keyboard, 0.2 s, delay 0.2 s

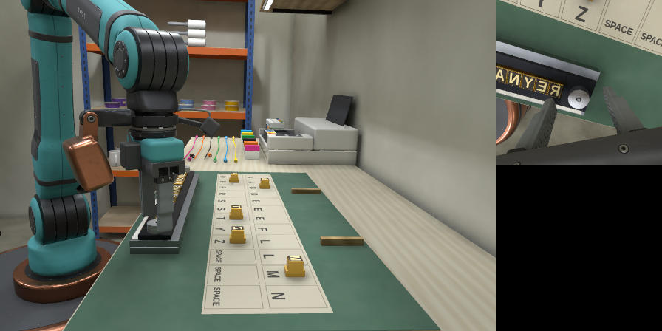R -134 198 517, 0 100 0, 56 0 -83, 60. Camera 263, 1 22 98, 100 -3 0

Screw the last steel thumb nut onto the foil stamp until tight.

> d24 r42 w2
